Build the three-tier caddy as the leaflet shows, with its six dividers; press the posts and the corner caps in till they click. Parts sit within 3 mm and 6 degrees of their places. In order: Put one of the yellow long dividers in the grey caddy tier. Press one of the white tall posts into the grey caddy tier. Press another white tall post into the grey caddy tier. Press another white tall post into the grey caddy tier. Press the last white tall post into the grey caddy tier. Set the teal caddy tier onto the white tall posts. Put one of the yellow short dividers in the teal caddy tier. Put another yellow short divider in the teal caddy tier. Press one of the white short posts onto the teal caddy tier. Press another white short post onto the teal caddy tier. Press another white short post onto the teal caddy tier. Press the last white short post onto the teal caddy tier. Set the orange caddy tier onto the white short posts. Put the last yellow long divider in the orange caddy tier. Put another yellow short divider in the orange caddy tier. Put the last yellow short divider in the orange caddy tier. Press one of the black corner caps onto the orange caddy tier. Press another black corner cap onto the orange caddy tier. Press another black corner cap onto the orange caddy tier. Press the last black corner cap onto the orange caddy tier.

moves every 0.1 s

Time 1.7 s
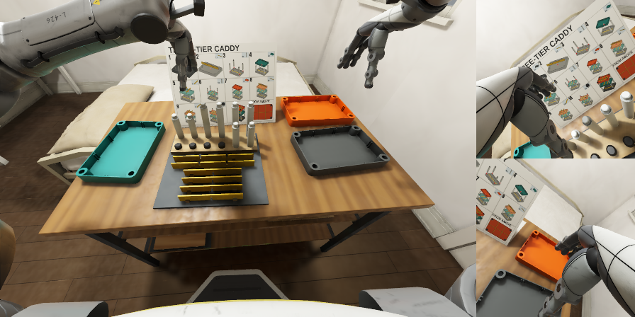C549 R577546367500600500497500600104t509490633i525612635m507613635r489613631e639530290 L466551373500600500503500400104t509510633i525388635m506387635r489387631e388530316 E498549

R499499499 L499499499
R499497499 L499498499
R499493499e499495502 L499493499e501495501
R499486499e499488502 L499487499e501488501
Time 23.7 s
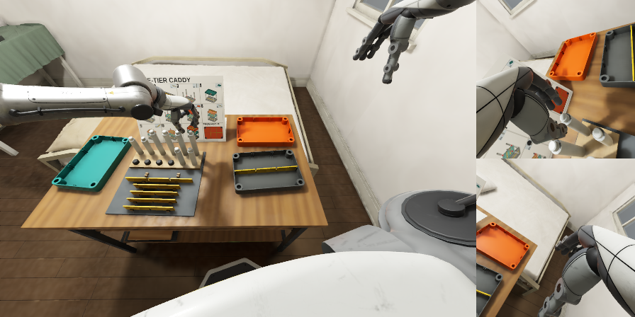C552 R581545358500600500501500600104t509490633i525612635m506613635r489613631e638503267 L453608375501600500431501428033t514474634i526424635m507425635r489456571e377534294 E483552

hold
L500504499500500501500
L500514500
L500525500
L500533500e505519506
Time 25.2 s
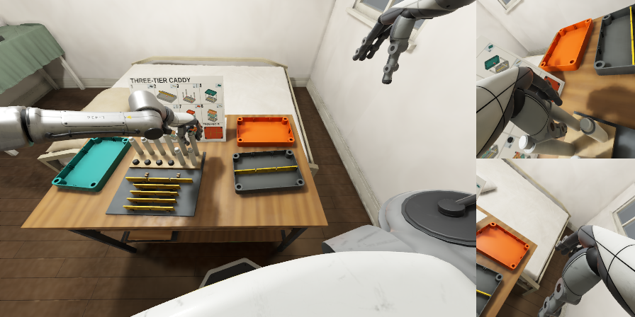C552 R581545358500600500501500600104t509490633i525612635m506613635r489613631e638503267 L453626375500600500430500428027t515471634i525428636m507428635r489456571e379545296 E483552

Lt503480498i500511499m500511498
Lt503484498i500512498m500512497
Lt505476494i499515496m500513496
Lt506471491i498516494m499514494
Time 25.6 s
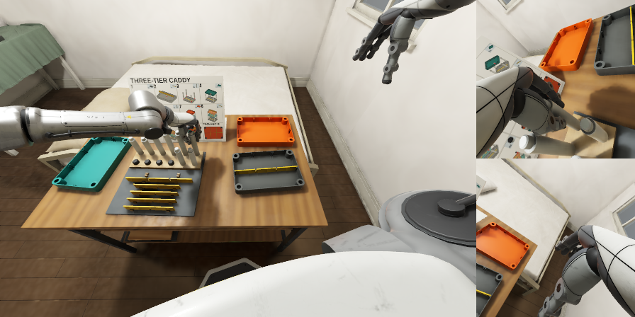C552 R581545358500600500501500600104t509490633i525612635m506613635r489613631e638503267 L453626375500600500430500428015t516464636i527433636m507433635r489456571e379545296 E483552

Lt506468489i497516494m499514493
Lt506467488
Lt507467488i496515495
Lt507466487
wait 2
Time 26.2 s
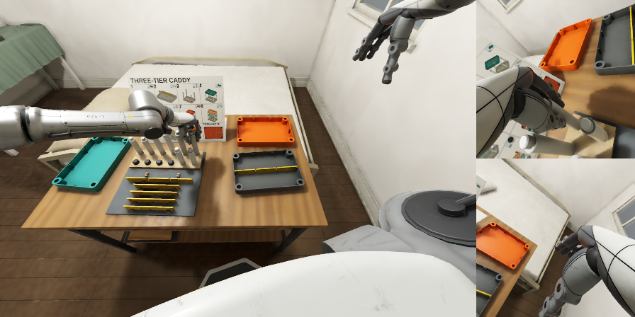C552 R581545358500600500501500600104t509490633i525612635m506613635r489613631e638503267 L453626375500600500430499428014t516463636i527433636m506433635r489456571e379545296 E483552

Le499508498
Le497523497
Le496534495
Le497537494
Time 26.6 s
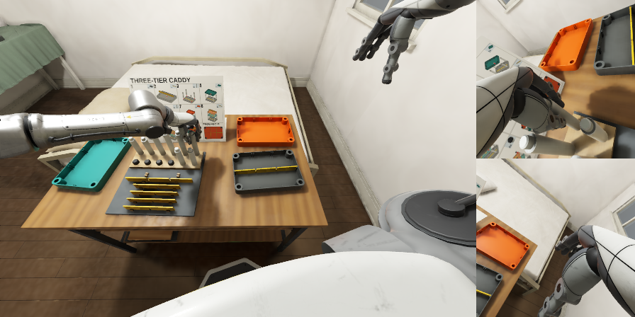C552 R581545358500600500501500600104t509490633i525612635m506613635r489613631e638503267 L453625375500600500430499428014t516463636i527433636m506432635r489456571e377552295 E483552

Le499539493
L500498499e501535494
L500488499e501517497
L502477499
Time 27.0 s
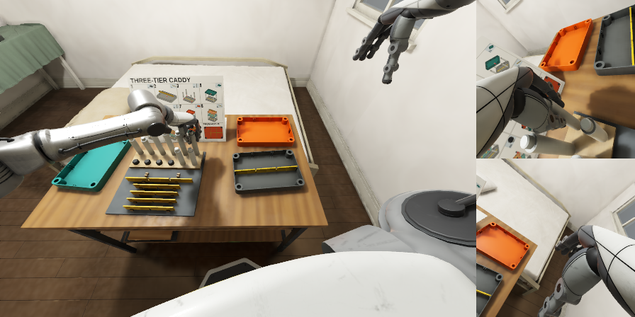C552 R581545358500600500501500600104t509490633i525612635m506613635r489613631e638503267 L453624375500600499430499428014t516463636i527433636m506432635r489456571e377564292 E483552

L511467499
L523468498500501500500
L539478499
L551490500
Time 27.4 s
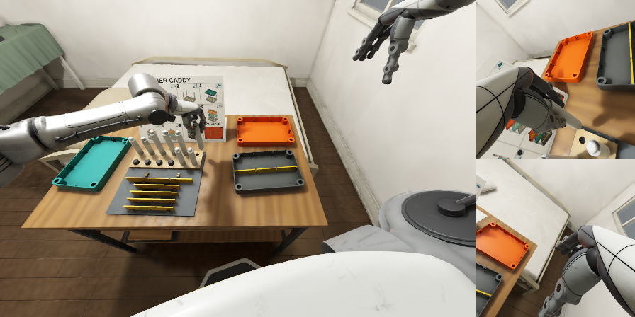C552 R581545358500600500501500600104t509490633i525612635m506613635r489613631e638503267 L462613375500600500430500429014t516463636i527433636m506432635r489456571e381559296 E483552

L556498500499501501500
L556501499
L556501498500501500500e540505523
L556502498501501500500e541503521
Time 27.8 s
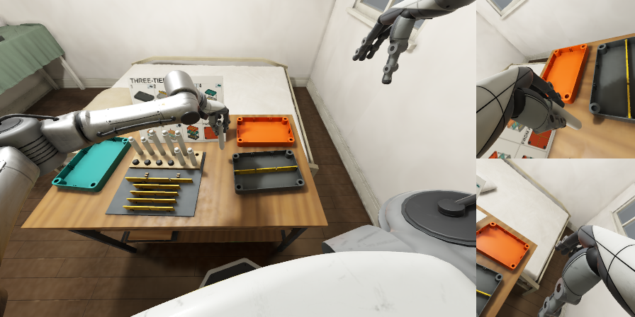C552 R581545358500600500501500600104t509490633i525612635m506613635r489613631e638503267 L485613375499600498429498430014t516463636i527433636m506432635r489456571e396561306 E483552

L556502498
L556501499501501500500
L556501499500502500500
L556501499e550497515
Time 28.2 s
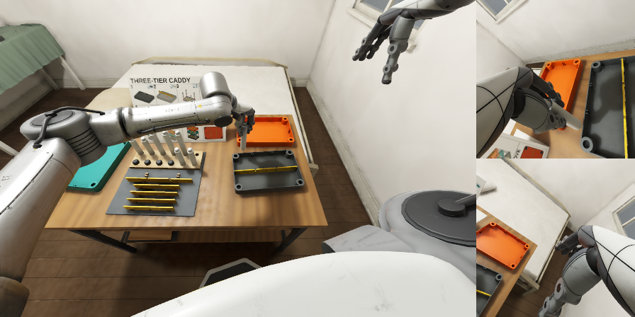C552 R581545358500600500501500600104t509490633i525612635m506613635r489613631e638503267 L509615375498600498428497431014t516463636i527433636m506432635r489456571e414562314 E483552

L556502498e551493513
L555501499501501500500
L555501499
L555501499501501500500
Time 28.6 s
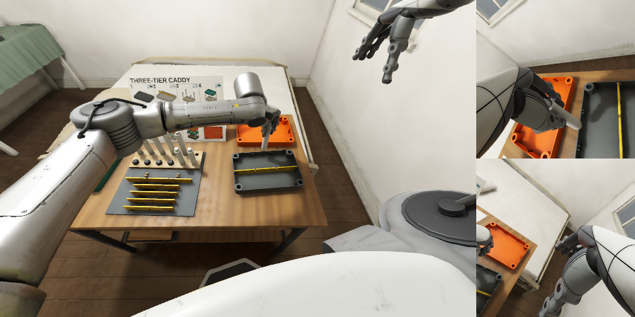C552 R581545358500600500501500600104t509490633i525612635m506613635r489613631e638503267 L532616375497600497427496432014t516463636i527433636m506432635r489456571e435560318 E483552

L556501499501501500500e559491500
L554502498501501500500e561478499
L546502499e553483495
L535502499e544502493
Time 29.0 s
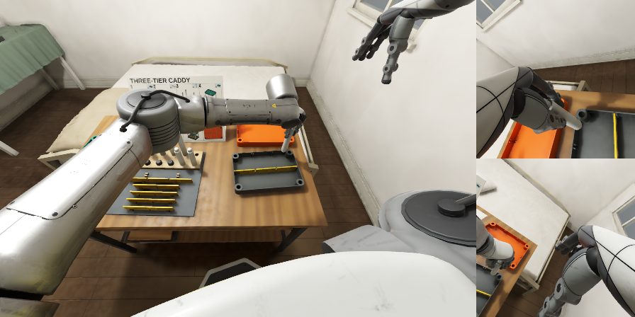C552 R581545358500600500501500600104t509490633i525612635m506613635r489613631e638503267 L553617375496600497426495433014t516463636i527433636m506432635r489456571e458554317 E483552

L518500500e525511494
Le509508497
L498499500
hold
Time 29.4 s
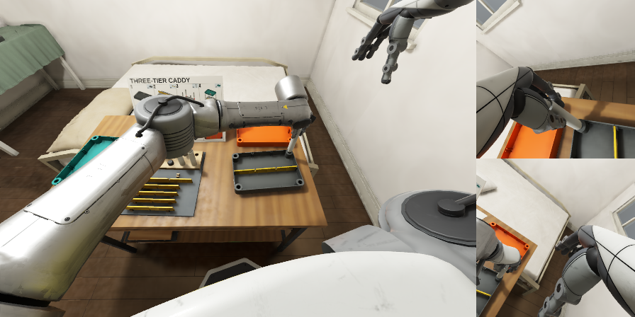C552 R581545358500600500501500600104t509490633i525612635m506613635r489613631e638504267 L558618375497600498426496433014t516463636i527433636m506432635r489456571e464557316 E483552

hold
L499500499500501498500e502499501
L498501500500501497500e499498501
L497502501e500498500
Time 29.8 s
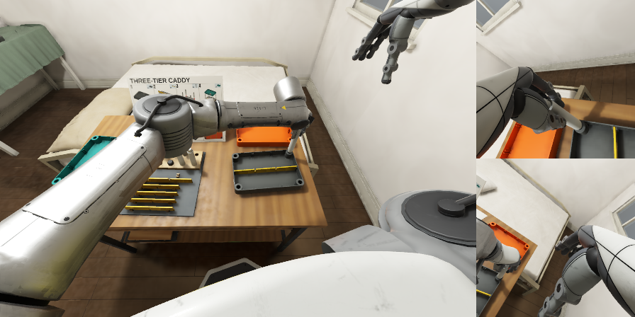C552 R581545358500600500501500600104t509490633i525612635m506613635r489613631e638503267 L558618376499600498425498434014t516463636i527433636m506432635r489456571e463556316 E483552

L498504499e504498500
L499508498e505498499
L500509498e507499499
hold
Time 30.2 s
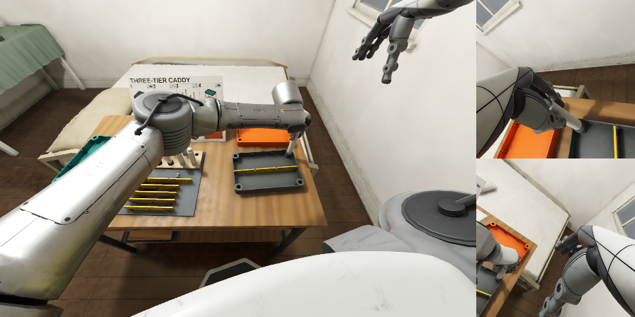C552 R581545358500600500501500600104t509490633i525612635m506613635r489613631e638503267 L558621376499600498425498434014t516463636i527433636m506432635r489456571e463555316 E483552

L499501498
hold
hold
L499504499
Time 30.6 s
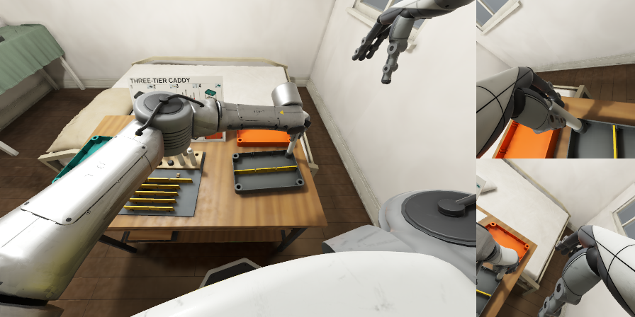C552 R581545358500600500501500600104t509490633i525612635m506613635r489613631e638503267 L558622376499600498425498434014t516463636i527433636m506432635r489456571e463555316 E483552

L499508499e505502498
L499511498e506502498
L499514499
L499513499
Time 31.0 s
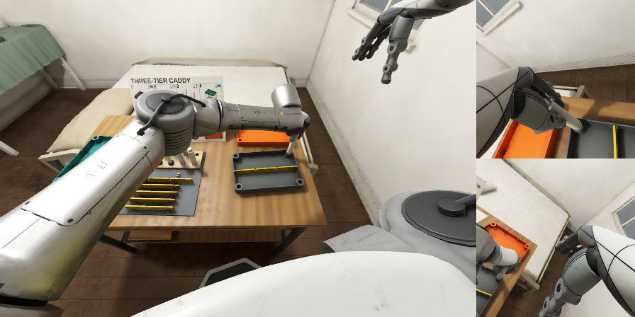C552 R581545358500600501501499600104t509490633i525612635m506613635r489613631e638504268 L559623377500600499425499434014t516463636i527433636m506433635r489456571e465555317 E483552

L499512499
L499506499
L499501499e503495500
L499500499e503494500
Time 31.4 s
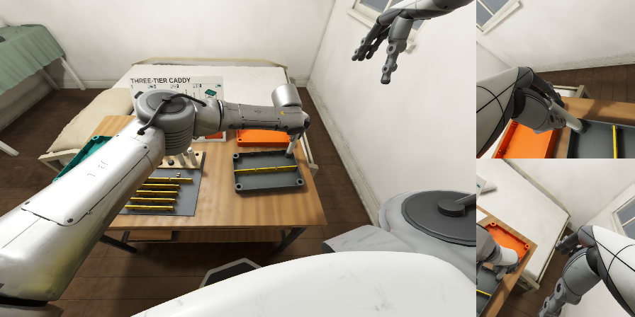C552 R581545359500600500501500600104t509490633i525612635m506613635r489613631e638504268 L559623376500600498425498434014t516463636i527433636m506433635r489456571e465554316 E483552

Le501498499
hold
hold
Lt502490497i497512496m500511495
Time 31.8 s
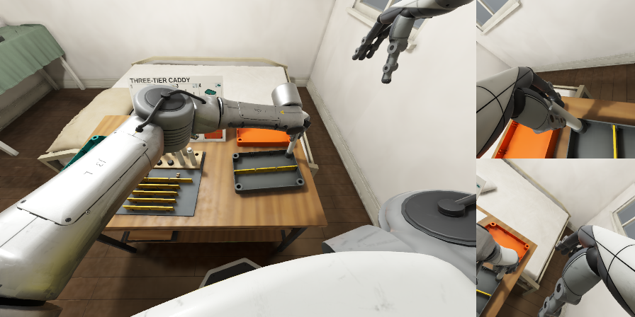C552 R581545358500600500501500600104t509490633i525612635m506613635r489613631e638504268 L558623376500600498425498434015t516464636i527433636m507433635r489456571e464553316 E483552

Lt501497499i499504499m500504499
Lt500499500i500499500m500499500
L498499498t500499500
L498487498t500499500i500499500m500499500
L499472498i500499500m500499500e499483501
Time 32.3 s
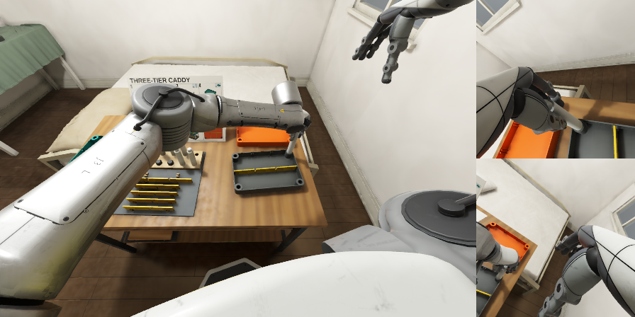C552 R581545358500600500501500600104t509490633i525612635m506613635r489613631e638504267 L558620376499600498425498433019t516466636i527430636m506431635r489456571e464552316 E483552

L500458498t500502499i500497499m500497499e501465501
Re501503504 L496455498t499506498i499494499m500494500e499461500
L479465498t499511497i499493499m500491500
L461480498t499509499i499494500m500491501
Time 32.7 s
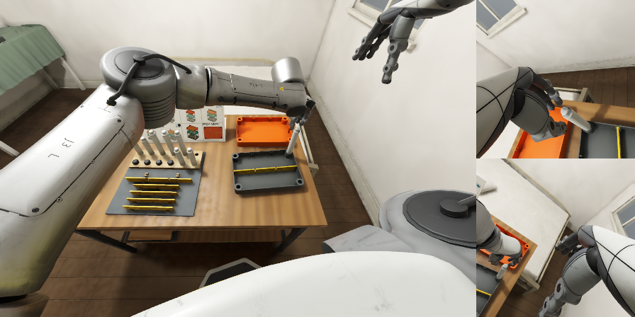C552 R581545358500600500501500600104t509490633i525612635m506613635r489613631e638504268 L553605376499600499425499434033t515473634i526424635m507423635r489456571e459538317 E483552

L448491499t499504499i499498500m500495500
L443498499499499500500i499501500m500499500
L443501499t500499500m500501500
L444501498500499500500m500502500
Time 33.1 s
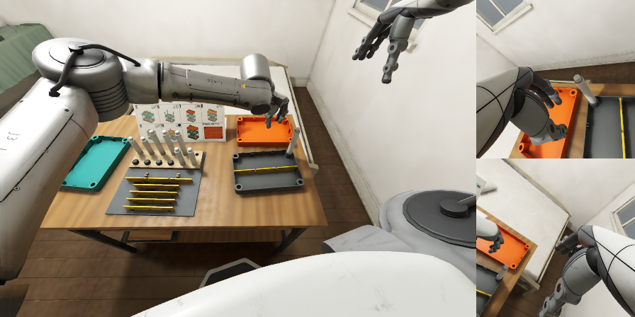C552 R581545358500600500501500600104t509490633i525612635m506613635r489613631e638504267 L531604376500600499426499433037t514475634i525424635m507420635r489456571e438535319 E483552

L444501498m500503500
L444502498m500503500
L443503499499499500500
L443502499e459497489
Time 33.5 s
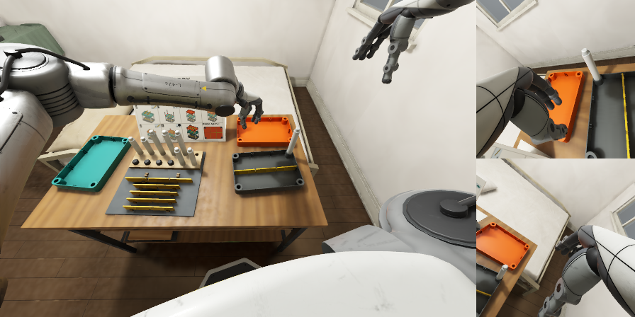C552 R581545358500600500501500600104t509490633i525612635m506613635r489613631e638504267 L509605376500600499427500432035t514475634i525424635m506424635r489456571e417536316 E483552

L444502499m500501500
L444501499500499501500
L444502498
L444501498e465495482
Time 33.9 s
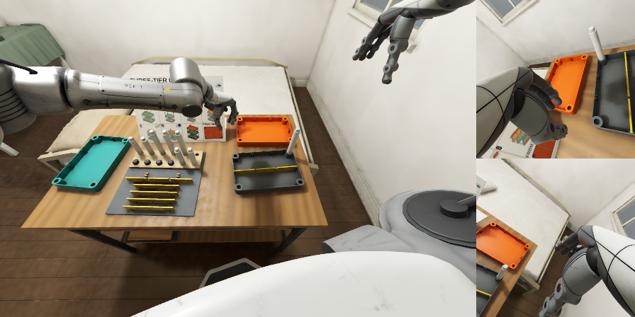C552 R581545358500600500501500600104t509490633i525612635m506613635r489613631e638504267 L486605376500600499428500431034t514475634i525424635m506424635r489456571e399535309 E483552

L445501498
L445500499500499500500
L445501498
L444501499500499500500
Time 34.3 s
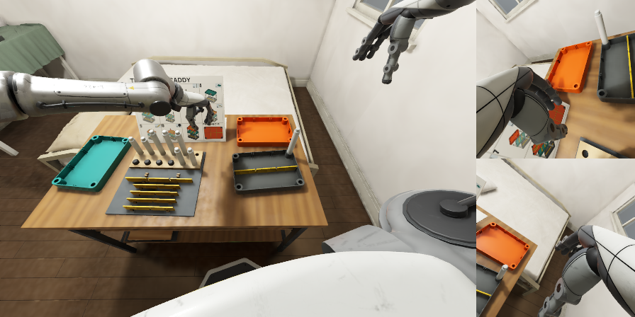C552 R581545358500600500501500600104t509490633i525612635m506613635r489613631e639504267 L463606376500600500428500430034t514475634i525424635m506424635r489456571e385534300 E483552

L445501499e475496479
L446502499e478496480
L454503499
L464504498500499501500
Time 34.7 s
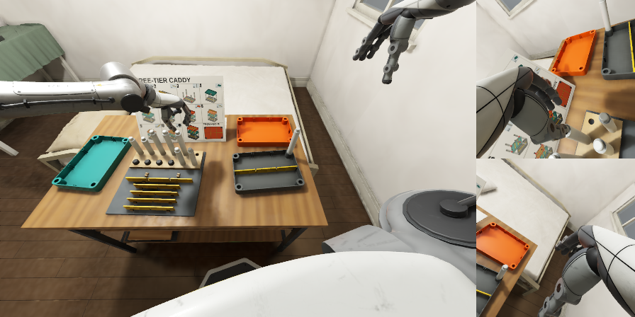C552 R581545358500600500501500600104t509490633i525612635m506613635r489613631e639504267 L443607376500600500429500430034t514475634i525424635m506424635r489456571e375533291 E483552

L480502499
L493501499
L500500499500500500500
hold
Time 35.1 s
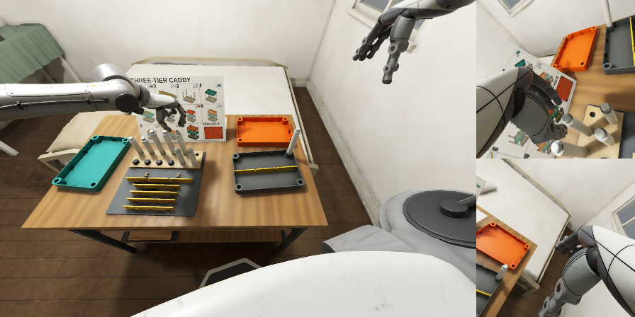C552 R581545358500600500501500600104t509490633i525612635m506613635r489613631e639504267 L440608376500600500429500430034t514475634i525424635m506424635r489456571e373533289 E483552

L500500498
L499509498
L499521497
L500531498
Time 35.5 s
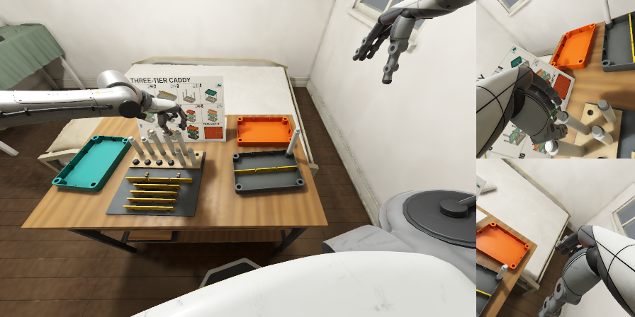C552 R581545358500600500501500600104t509490633i525612635m506613635r489613631e639504267 L440614376500600500429500430034t514475634i525424635m506424635r489456571e373536290 E483552

L500535498e503520505
L500531498e504516505
Re500502504 L500523498e503514504
L500511499
